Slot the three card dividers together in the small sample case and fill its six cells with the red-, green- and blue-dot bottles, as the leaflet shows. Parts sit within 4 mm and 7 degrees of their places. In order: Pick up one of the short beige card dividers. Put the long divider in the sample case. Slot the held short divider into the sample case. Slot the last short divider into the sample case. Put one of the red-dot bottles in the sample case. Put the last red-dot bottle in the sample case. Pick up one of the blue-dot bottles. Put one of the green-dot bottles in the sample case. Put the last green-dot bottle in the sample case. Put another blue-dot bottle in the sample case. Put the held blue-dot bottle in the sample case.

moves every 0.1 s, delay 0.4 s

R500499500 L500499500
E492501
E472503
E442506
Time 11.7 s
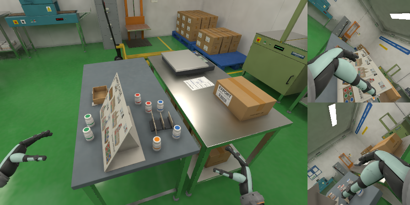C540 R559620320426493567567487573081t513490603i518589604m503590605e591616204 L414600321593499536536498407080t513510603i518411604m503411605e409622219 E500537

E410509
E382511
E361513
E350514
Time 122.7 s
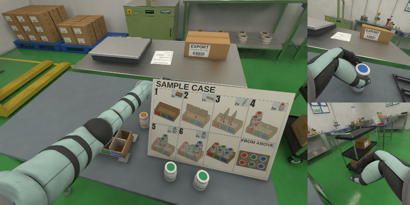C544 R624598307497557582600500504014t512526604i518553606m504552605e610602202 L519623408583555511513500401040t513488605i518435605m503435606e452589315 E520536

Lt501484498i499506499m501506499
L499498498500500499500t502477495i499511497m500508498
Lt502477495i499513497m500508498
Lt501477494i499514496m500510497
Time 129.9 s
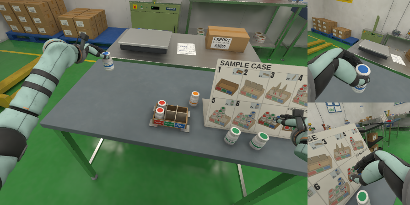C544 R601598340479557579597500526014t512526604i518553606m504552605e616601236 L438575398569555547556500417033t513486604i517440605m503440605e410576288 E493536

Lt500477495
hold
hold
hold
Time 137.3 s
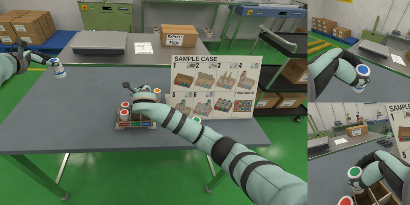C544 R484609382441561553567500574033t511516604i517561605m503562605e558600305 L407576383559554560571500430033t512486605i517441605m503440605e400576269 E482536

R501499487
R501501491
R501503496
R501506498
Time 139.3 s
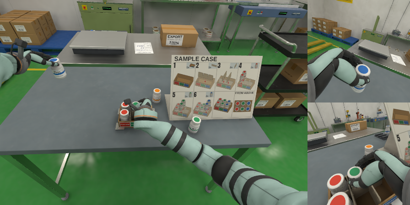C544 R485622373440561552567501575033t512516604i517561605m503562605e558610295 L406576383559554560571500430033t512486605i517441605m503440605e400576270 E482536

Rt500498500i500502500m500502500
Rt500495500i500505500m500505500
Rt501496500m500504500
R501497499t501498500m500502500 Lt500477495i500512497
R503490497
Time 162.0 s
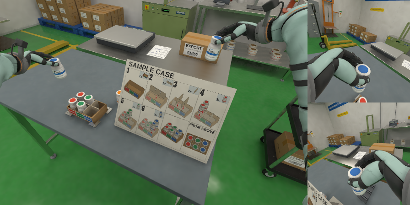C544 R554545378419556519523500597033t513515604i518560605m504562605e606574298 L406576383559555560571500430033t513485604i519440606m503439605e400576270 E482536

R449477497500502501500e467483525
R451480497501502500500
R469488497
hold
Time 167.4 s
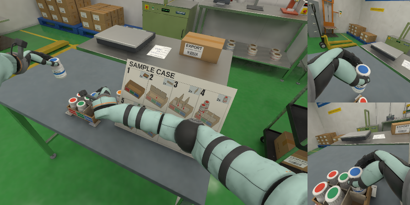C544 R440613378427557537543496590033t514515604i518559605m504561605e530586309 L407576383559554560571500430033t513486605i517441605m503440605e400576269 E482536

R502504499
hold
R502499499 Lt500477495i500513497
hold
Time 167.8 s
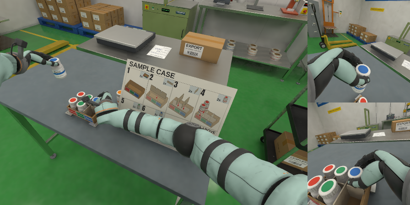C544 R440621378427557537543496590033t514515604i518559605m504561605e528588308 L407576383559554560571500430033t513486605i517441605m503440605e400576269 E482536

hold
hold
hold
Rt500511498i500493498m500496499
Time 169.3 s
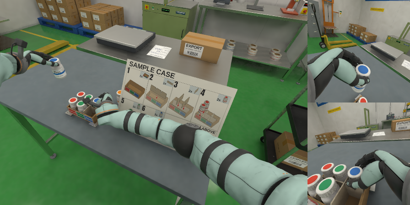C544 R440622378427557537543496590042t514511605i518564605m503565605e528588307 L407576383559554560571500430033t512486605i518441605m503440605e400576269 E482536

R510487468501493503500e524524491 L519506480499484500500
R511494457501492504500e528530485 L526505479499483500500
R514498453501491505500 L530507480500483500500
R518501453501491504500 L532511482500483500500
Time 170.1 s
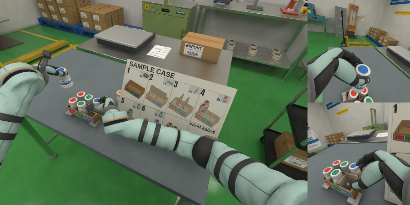C544 R446613362421553530533496594045t513510605i517568605m503568605e545600304 L416580373536556575590500457033t513486605i518441605m503440605e409592265 E482536

R543482484499490500500e553481504 L520528491499482500500
R544478493499490499500e553470507 L516529493499482500500
R544476499499490498500e553459508 L512529494499484500500
R543475500499490497500e551452506 L508526496499486500500e517498503
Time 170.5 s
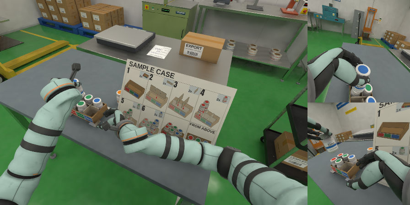C544 R458612342415549517518498598045t513511605i517568605m503568605e563605300 L428589366513556582599499485033t513486605i518441605m503440605e424601265 E482536

R539479493499491495500e545454501 L504519497500489500500e509495505
R532485485499491495500e536461496 L501513498500493500500e505496505
R522491483500493496500e526472494 L500505498e502497504
R514497485500495497500e516482495 L500500498500499500500
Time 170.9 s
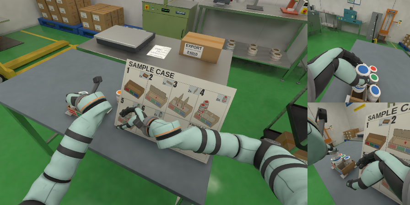C544 R475605338414550506506499600045t513511605i517568605m503568605e586593301 L434601363494557582600499508033t513486605i518441605m503440605e437604265 E482536

R506500491
R501500496
hold
R500498499 L499498499
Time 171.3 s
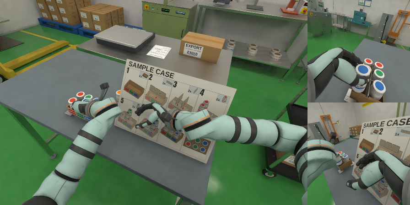C544 R492597333417556494492500600045t513511605i517568605m503568605e602577300 L435609362482557580597499522033t513486605i518441605m503440605e440603266 E482536

hold
hold
R498499499
hold
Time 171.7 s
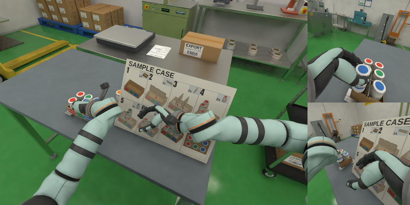C544 R493598330418557492490500599045t513511605i517568605m503568605e605575299 L435609362482557580597499523033t513486605i518441605m503440605e440603266 E482536

hold
R499498498
hold
hold
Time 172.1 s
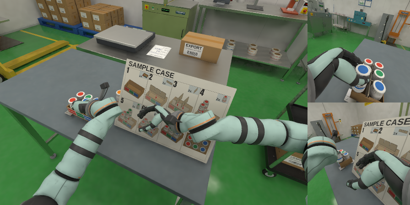C544 R493598330418557492490500599045t513511605i517568605m503568605e604575299 L435609362482557580597499523033t513486605i518441605m503440605e440603266 E482536

L498500503499500500500
L496501508498500500500
L496501508498500500500
L497501506
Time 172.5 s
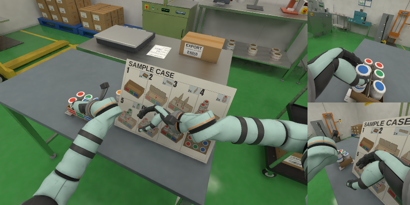C544 R493598330418557492490500599045t513511605i517568605m503568605e604575299 L435609362482557580597499523033t513486605i518441605m503440605e440603266 E482536

L498501503
L498502501
L499506499
L500509499
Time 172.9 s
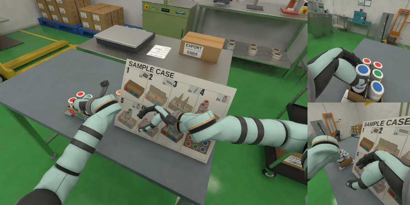C544 R493598330418557492490500599045t513511605i517568605m503568605e604575299 L434610365481559579597500523033t513486605i518441605m503440605e440601268 E482536

L500512498
L500515498
L500515498e506503497
L499513497e506503497
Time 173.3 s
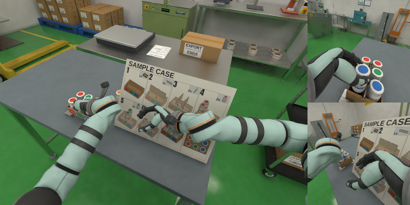C544 R493598330418557492490500599045t513511605i517568605m503568605e604575299 L434612367481559579597500523033t513486605i518441605m503440605e440600269 E482536

L499509497e504502498
L500504498e503500500
hold
L499499499
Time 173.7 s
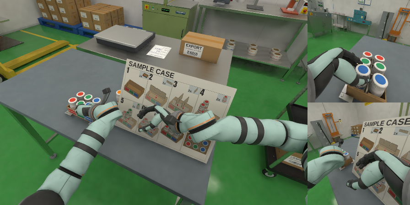C544 R493598330418557492490500599045t513511605i517568605m503568605e604575299 L434620367481559579597500523033t513486605i518441605m503440605e441601268 E482536

hold
hold
Lt501483497i499510498m500507498
Lt500494499i500503499m500503499
Lt500501500i500499500m500499500
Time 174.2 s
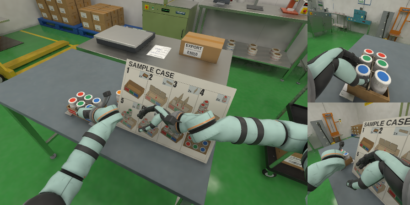C544 R493598330418557492490500599045t513511605i517568605m503568605e604575299 L434622366482559579597500523033t513486605i518441606m503440605e443602267 E482536

Lt500501500i500499500
Lt500501500i500498500m500498500
Lt500502500i500498500m500498500
Lt500505500i500493500m500494500
L500497498t500504500
L500491496t500501500
L500484494t500498500e494500500
L497479490499502500500e493504496
L492476486499504500500
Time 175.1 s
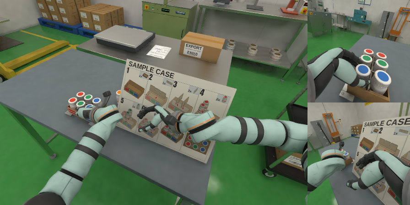C544 R493598330418557492490500599045t513511605i517568605m503568605e604575299 L434622366482559579597500523041t513490605i518437606m503436605e443602267 E482536

L482475478499504500500
L474476471499504500500
L469479468500504500500e476516477
L467482466500503500500e475514476
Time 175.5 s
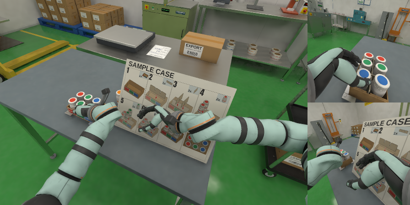C544 R493598330418557492490500599045t513511605i517568605m503568605e604575299 L434617364483559579598500521046t513491605i518432606m503432605e441604265 E482536

L467485464500502500500e477513474
L467487463501501500500e479513473
L468490461e481512472
L470492461501499501500e484510471
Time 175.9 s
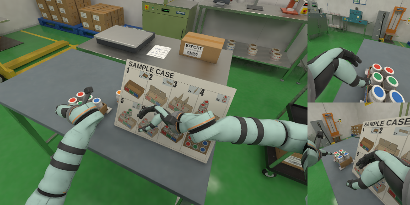C544 R493598330418557492490500599045t513511605i517568605m503568605e604575299 L424607353488560579599500515045t513490605i518432606m503432605e433611257 E482536

L474490463501498501500e488508474
L478489467501498500500e492506479
L483493475501498500500e494504484
L488497484501498500500e495502488
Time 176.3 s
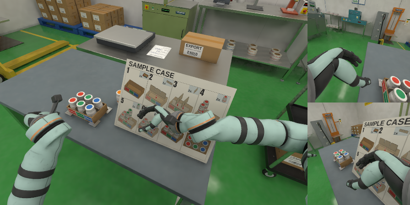C544 R493598330418557491490500599045t513511605i517568605m503568605e604575299 L412602339491560580599499512045t513490605i518432606m503432605e424617244 E482536

L493498492e496501494
Le499500499
hold
L500499499
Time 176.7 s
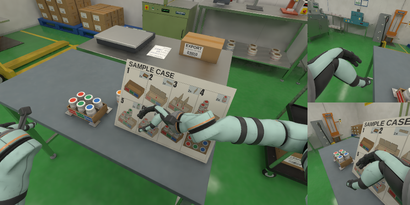C544 R493598331418557492490500599045t513511605i517568605m503568605e604575299 L400598324489558581599500514045t513490605i518432606m503432605e420620234 E482536

hold
hold
hold
hold
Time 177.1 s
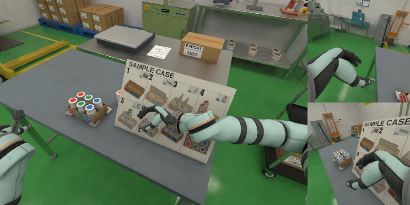C544 R493598331418557492490500599045t513511605i517568605m503568605e604575299 L398598322488558581599500515045t513490605i518432606m503432605e419620233 E482536

hold
hold
hold
hold
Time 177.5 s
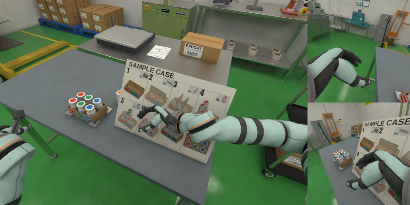C544 R493598331418557492490500599045t513511605i517568605m503568605e604575299 L398598322488558581599500515045t513490605i518432606m503432605e419620233 E482536

hold
hold
hold
hold
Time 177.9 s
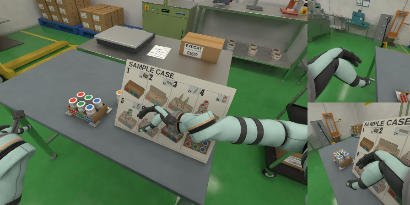C544 R493598331418557492490500599045t513511605i517568605m503568605e604575299 L398598322488558581599500515045t513490605i518432606m503432605e419620233 E482536

done
